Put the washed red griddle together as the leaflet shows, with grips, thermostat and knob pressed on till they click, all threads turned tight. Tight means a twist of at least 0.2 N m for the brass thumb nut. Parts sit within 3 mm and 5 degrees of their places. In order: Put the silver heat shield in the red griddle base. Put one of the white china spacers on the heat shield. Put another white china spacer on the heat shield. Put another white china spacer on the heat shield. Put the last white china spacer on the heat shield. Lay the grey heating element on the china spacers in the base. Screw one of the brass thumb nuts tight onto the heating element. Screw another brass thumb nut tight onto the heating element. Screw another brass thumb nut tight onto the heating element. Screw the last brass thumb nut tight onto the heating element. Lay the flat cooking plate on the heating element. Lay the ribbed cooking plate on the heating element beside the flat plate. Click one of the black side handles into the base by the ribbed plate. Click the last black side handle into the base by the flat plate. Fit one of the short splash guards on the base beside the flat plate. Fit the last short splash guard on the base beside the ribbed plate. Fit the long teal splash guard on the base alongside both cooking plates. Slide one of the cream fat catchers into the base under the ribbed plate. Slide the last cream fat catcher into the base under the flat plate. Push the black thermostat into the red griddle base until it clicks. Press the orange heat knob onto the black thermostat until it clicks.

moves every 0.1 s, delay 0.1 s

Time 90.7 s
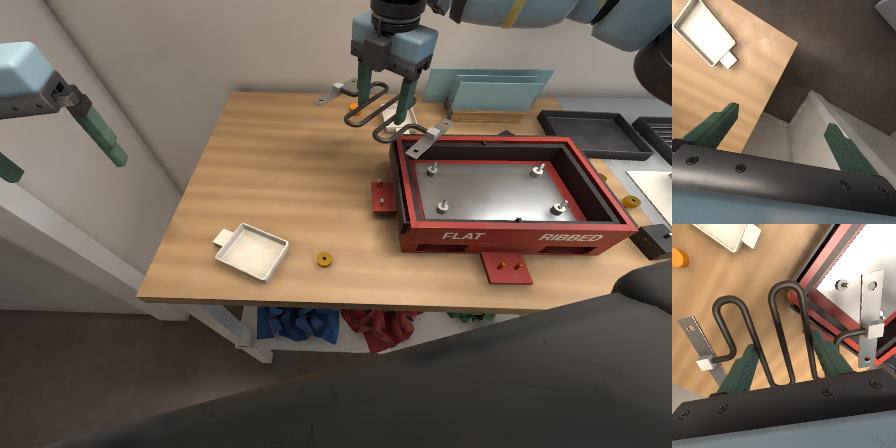C555 R523571357499600500575501434067e583523314 L416562313500600500403500476110e376518249 E486555

R550499487500484500500e547505483
R550501486500484500500e545504480
R549505484499484499500
R547508482499484499500
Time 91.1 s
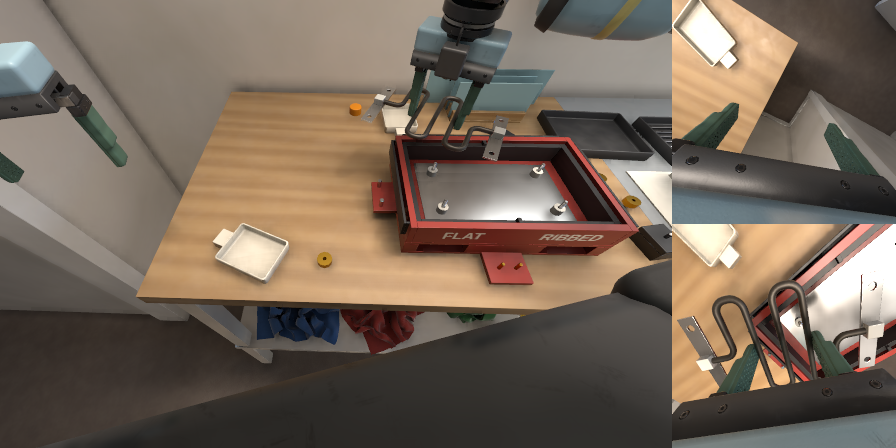C555 R545571351500600500589500455067e603524306 L416562313500600500403500476110e376518249 E486555

R545511481500483500500
R543514479500483500500
R536518478500484500500
R528520478500484500500
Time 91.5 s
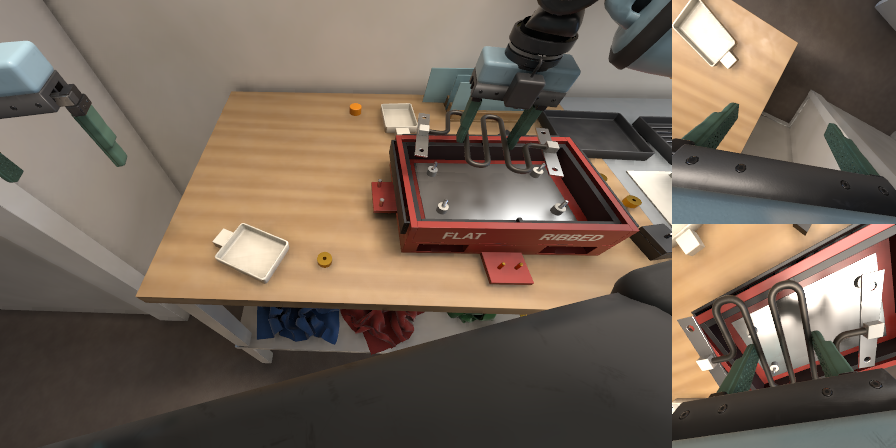C555 R564576342500600500598500479067e621530295 L416561313500600500403500476110e376518249 E486555

R520518482500487499500
R512514487499492499500
R505508493499496500500
hold
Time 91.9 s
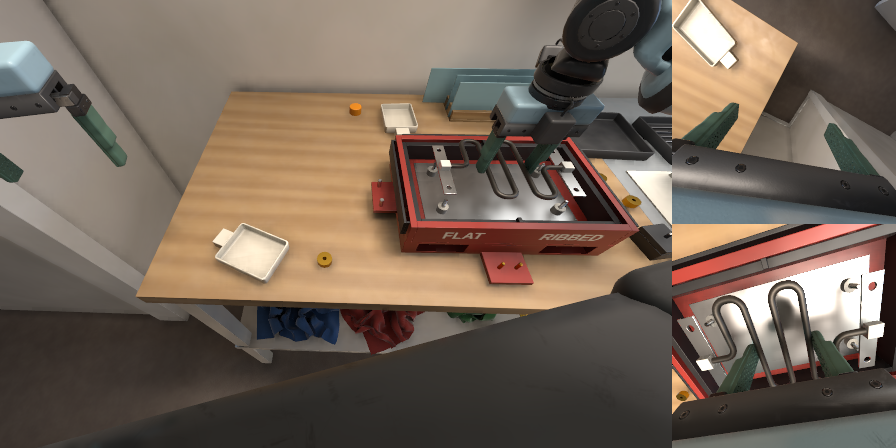C555 R572584335500600500600500496067e630534286 L416561313500600500403500475110e376518249 E486555

hold
hold
R500500500
R500503500e501498500
R500505499e502499499
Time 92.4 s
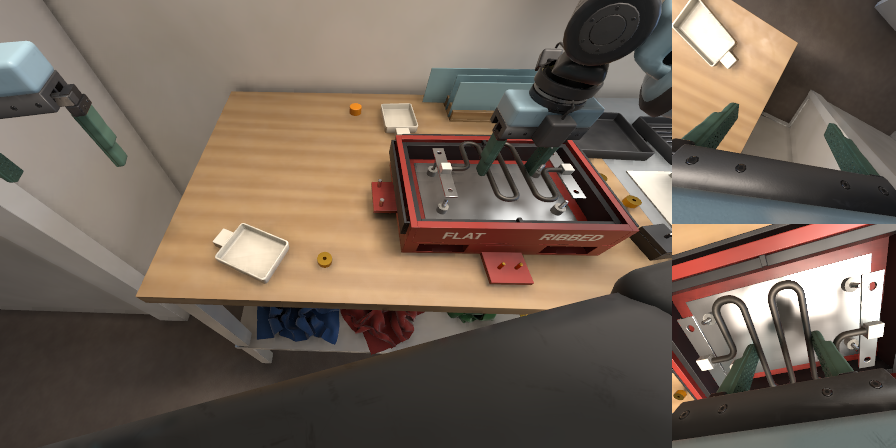C555 R572584335500600499600500497067e630535286 L416561313500600500403500475110e376518249 E486555

R500505499500499501500e502500499
R500505499
R500504500
R500505500
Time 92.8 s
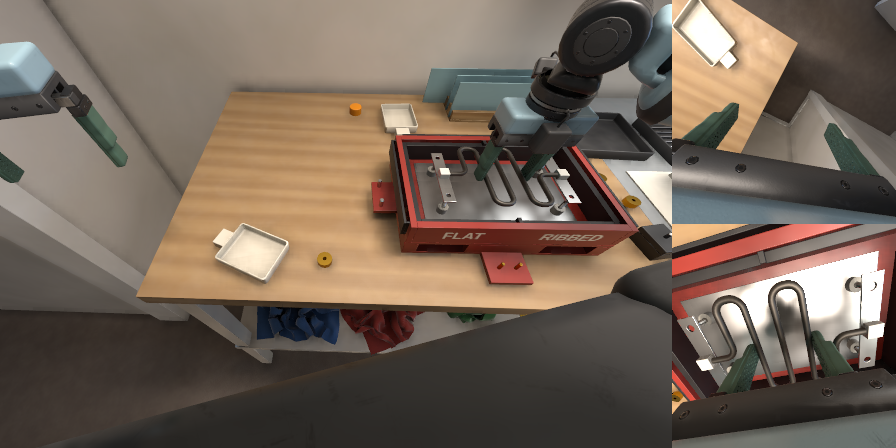C555 R572587334499600499600501498067e631535285 L416562313500600500403500476110e376518249 E486555

R500505500
R500505500
R500505500
R500505500
